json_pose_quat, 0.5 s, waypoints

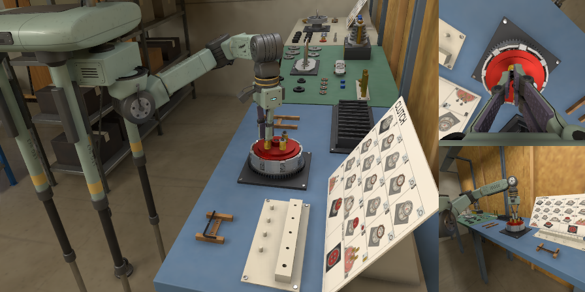R 667 -27 135, 0 0 -100, -56 83 0, 5. Base. Camera 834 -919 605, -29 82 -49, 95 29 -8
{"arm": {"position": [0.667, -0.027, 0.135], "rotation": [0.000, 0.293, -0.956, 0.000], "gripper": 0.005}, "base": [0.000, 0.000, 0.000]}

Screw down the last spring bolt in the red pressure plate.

{"arm": {"position": [0.665, -0.027, 0.133], "rotation": [0.000, -0.280, -0.960, 0.000]}}
